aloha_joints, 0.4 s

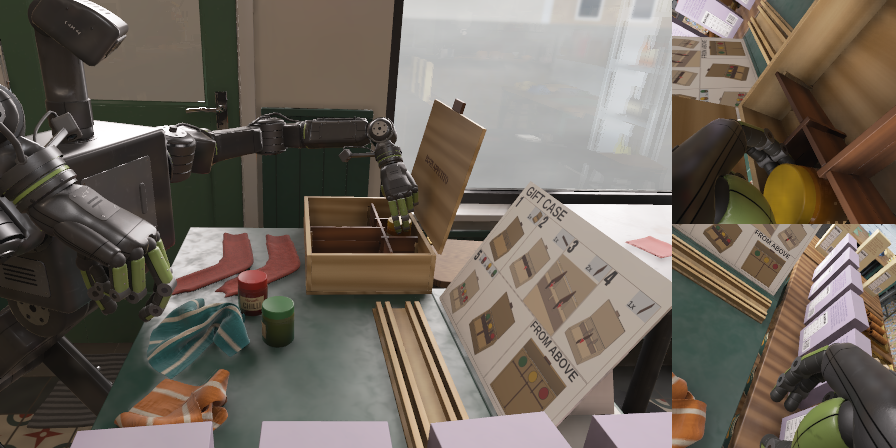R joints 131 82 -87 135 102 -88 42, 321 -263 1051, -1 1 -100, 97 26 0, 28, tips 15 25 124, 24 69 125, 6 69 125, -10 40 66, -22 39 59. L joints 74 78 -67 77 116 -71 -78, 489 472 892, 24 10 -96, -38 92 0, 49, tips 15 -14 124, 24 -78 125, 6 -78 125, -10 -43 56, -22 -41 51. Torso joints 312. Base. Camera 666 -646 1347, -27 88 -38, 95 30 4
[1.298, 1.357, -1.174, 1.343, 2.028, -1.244, -1.361, 0.51, 0.015, -0.014, 0.124, 0.024, -0.078, 0.125, 0.006, -0.078, 0.125, -0.010, -0.043, 0.056, -0.022, -0.041, 0.051, 2.282, 1.427, -1.514, 2.361, 1.776, -1.531, 0.735, 0.30, 0.015, 0.025, 0.124, 0.024, 0.069, 0.125, 0.006, 0.069, 0.125, -0.010, 0.040, 0.066, -0.022, 0.039, 0.059, 0.312, 0.000, 0.000, 0.000]

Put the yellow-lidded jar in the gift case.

[1.274, 1.359, -1.178, 1.347, 2.035, -1.220, -1.374, 0.36, 0.018, -0.041, 0.118, 0.023, -0.065, 0.123, 0.006, -0.065, 0.122, -0.010, -0.043, 0.056, -0.021, -0.041, 0.051, 2.282, 1.427, -1.514, 2.361, 1.776, -1.531, 0.735, 0.30, 0.015, 0.025, 0.124, 0.024, 0.068, 0.125, 0.006, 0.069, 0.125, -0.010, 0.040, 0.066, -0.021, 0.039, 0.059, 0.312, 0.000, 0.000, 0.000]
